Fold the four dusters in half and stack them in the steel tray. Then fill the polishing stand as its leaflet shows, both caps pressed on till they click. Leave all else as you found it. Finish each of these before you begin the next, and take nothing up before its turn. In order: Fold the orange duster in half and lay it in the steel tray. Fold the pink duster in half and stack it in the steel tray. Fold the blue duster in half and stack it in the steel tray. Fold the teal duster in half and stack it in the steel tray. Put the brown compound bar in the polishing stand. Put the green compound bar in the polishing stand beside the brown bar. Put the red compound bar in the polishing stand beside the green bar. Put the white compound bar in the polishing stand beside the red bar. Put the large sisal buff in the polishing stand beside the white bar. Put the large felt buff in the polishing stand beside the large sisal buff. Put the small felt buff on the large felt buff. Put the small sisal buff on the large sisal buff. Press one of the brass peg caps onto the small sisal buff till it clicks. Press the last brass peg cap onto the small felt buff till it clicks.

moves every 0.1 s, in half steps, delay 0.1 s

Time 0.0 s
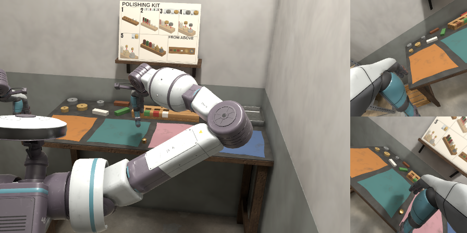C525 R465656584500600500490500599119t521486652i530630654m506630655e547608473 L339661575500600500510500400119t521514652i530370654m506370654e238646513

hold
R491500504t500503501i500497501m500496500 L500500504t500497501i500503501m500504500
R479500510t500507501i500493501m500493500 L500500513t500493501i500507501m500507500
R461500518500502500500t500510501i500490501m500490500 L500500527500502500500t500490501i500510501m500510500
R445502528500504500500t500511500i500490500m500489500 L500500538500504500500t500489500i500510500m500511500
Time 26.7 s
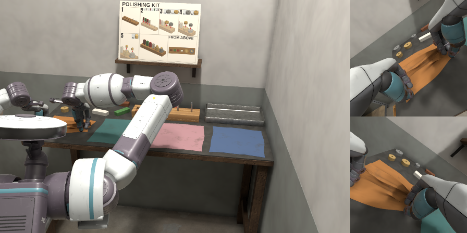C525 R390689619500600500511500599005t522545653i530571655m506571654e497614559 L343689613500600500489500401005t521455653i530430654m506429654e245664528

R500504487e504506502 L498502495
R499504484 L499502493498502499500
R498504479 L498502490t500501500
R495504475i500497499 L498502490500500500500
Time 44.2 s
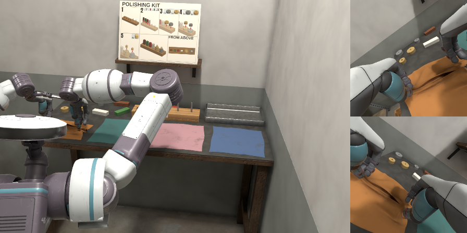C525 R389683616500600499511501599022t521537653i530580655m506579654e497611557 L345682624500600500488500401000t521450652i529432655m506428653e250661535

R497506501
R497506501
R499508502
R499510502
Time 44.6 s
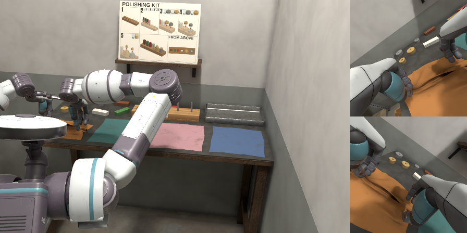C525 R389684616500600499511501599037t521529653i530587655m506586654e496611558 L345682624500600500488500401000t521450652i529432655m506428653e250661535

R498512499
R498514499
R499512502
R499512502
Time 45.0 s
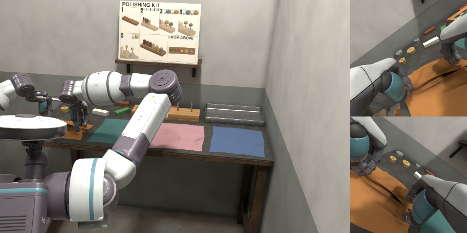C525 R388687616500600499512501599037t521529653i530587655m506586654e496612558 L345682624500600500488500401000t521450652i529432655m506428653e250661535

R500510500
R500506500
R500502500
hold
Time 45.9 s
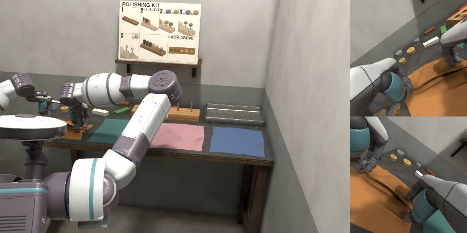C525 R388689616500600499511501599030t521533653i530583655m506584654e496613559 L345682624500600500488500401000t521450652i529432655m506428653e250661535

Rt500504500i500495500m500496500
Ri500495500m500496500
Rt500504500i500495500m500495500
Rt500504500i500495500m500495500
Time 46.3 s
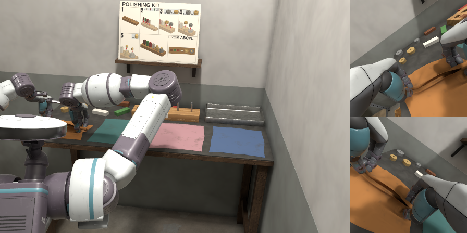C525 R388689616500600499511501599021t521537653i530578655m506579654e496613559 L345682624500600500488500401000t521450652i529432655m506428653e250661535

Rt500504500i500495500m500495500
Rt500504500i500495500m500495500
Rt500504500i500495500m500495500
Rt500505500i500494500m500495500
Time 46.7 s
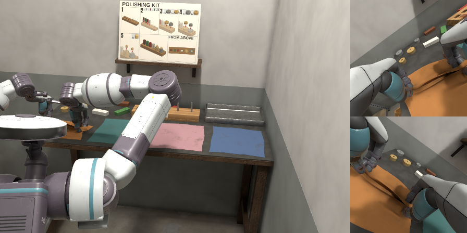C525 R388689616500600500511501599011t522542653i530572655m506573655e496613559 L345682624500600500488500401000t521450652i529432655m506428653e250661535

Rt500505500i500494500m500495500
Rt500505500i500493500m500495500
Rt500506500i500492499m500494500
Rt500507499m500494499
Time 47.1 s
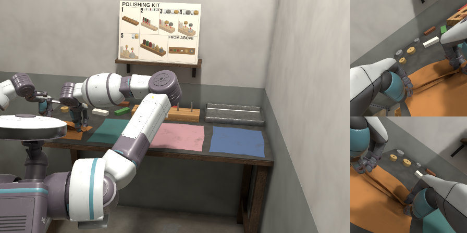C525 R388689616500600500511500599003t522545654i530567656m506568655e496613559 L345682624500600500488500401000t521450652i529432655m506428653e250661535

Rt500503499i500494498m500493499
Rt500509497i500493497m500496498
Rt501517495i499488496m501495497
Rt502525492i499484494m501493496
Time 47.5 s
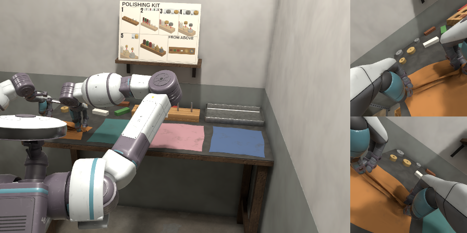C525 R388689616500600500511500599000t522544654i530564655m505565655e496613559 L345682624500600500488500401000t521450652i529432655m506428653e250661535

Rt502527491i498481493m501492496
Rt502527490
hold
hold
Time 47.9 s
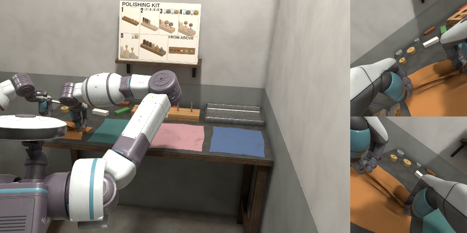C525 R388689616500600499511501599000t520545654i527564655m506564654e496613559 L345682624500600500488500401000t521450652i529432655m506428653e250661535

R502498501501500498500
R502492501 L500498500
R501484503 L500494500
R501478503 L500490500
R501472503 L500488500
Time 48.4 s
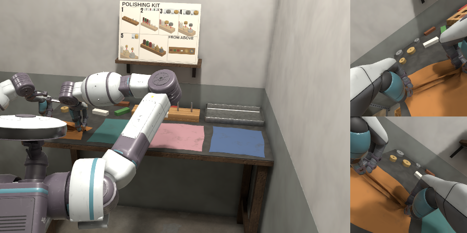C525 R388687617500600500512500599000t520545654i526564655m506564654e495612558 L345682624500600500488500401000t521450652i529432655m506428653e250661535

R499468502500498500500e505494494 L501486498
R500468500e503496495 L501484498
R502468501e501492494 L501482498
R501468503e499488493 L500482500
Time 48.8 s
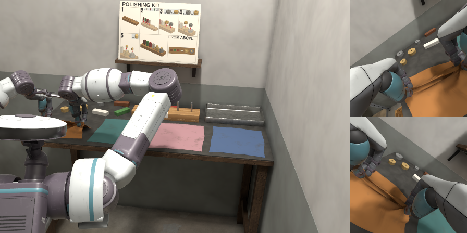C525 R388681617500600500511500599000t520545654i526564655m506564654e496610557 L345679624500600500488500401000t521450652i529432655m506428653e251660535

R499466502e499488493 L498478499
R499468502e499490493 L499478497
R499468502e499490493 L501476498
R500468500e499490493 L501474498
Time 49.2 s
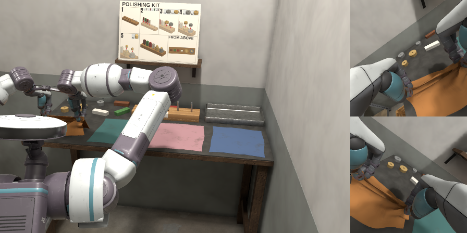C525 R388674617500600500511500599000t520545654i526564655m506564654e496608555 L345674624500600500488500401000t521450652i529432655m506428653e251658536

R500468500e500494496 L501472498
R501468503e499496497 L500470500
R501468503e499496497 L500468500
R500466500e499496497 L500466500
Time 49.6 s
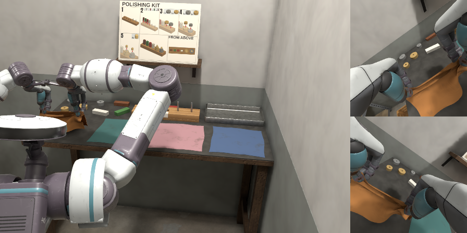C525 R388667618500600500511500599000t520545654i526564655m506564654e496606554 L345669624500600500488500401000t521450652i529432655m506428653e252655536

R500468500e498498499 L501464498
R499468502e500500500 L501462498
R499468502e499502502 L499462497
R502472501e499502502 L498466499
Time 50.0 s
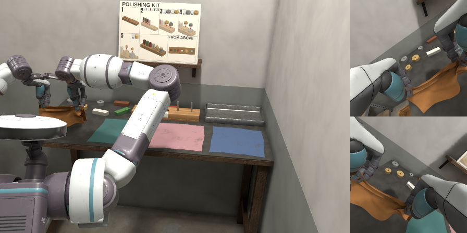C525 R388659618500600500511500599000t520545654i526564655m506564654e496606554 L345661623500600500488500401000t521450652i529432655m506428653e254651537

R500476500e499502502 L500468500
R500482500e501504503 L500476500
R500488500e498504504 L500484500
L500492500
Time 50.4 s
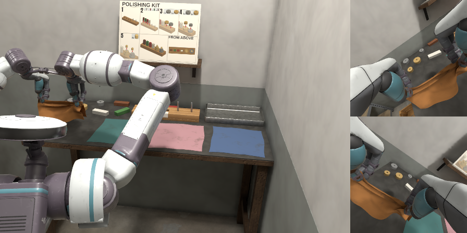C525 R388654618500600500511500599000t520545654i526564655m506564654e495606555 L345654623500600500488500401000t521450652i529432655m506428653e255648538

hold
hold
hold
hold
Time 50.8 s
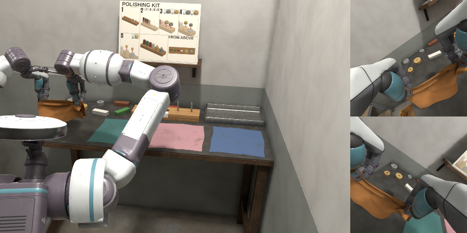C525 R388653618500600500511500599000t520545654i526564655m506564654e495607555 L345653623500600500489500401000t521450652i529432655m506428653e256648538

hold
hold
hold
R500494500 L501496498
R499480497e499486497 L501480498e501480494
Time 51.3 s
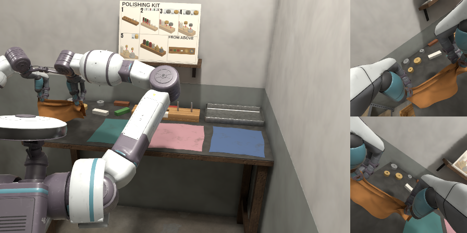C525 R388653618500600500511500599000t520545654i526564655m506564654e495607555 L345653623500600500488500401000t521450652i529432655m506428653e256648538

R500462496502500501500e501474498 L500460496e503462490
R500446496e500468500 L501444494503500499500e505448487
R502442496e498472504 L500444496e505446487
R500450500e498480508 L499450502e505446489
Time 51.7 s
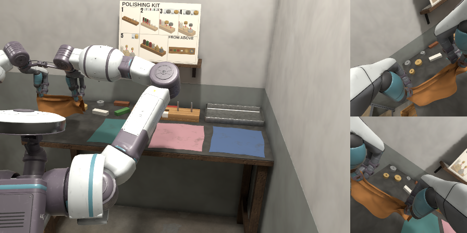C525 R388646617500600501511499599000t520545654i526564655m506564654e495602554 L345645622500600501488501401000t521450652i529432655m506428653e256640536

R500458504e497490514 L500460504e507450490
R499470506e496504521 L500470504e504454488
R500486504e497518523 L498484504e500466491
R501500503e499518515 L498498504498500499500
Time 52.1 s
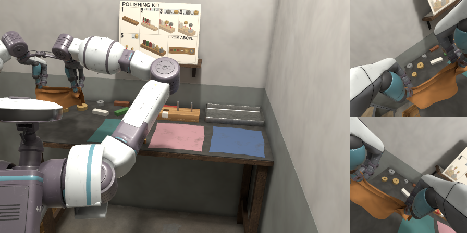C525 R388636618500600501511499599000t520545654i526564655m506564654e495599557 L345636623500600501488501401000t521450652i529432655m506428653e257629534

Re499510506 L498506504
hold
hold
hold
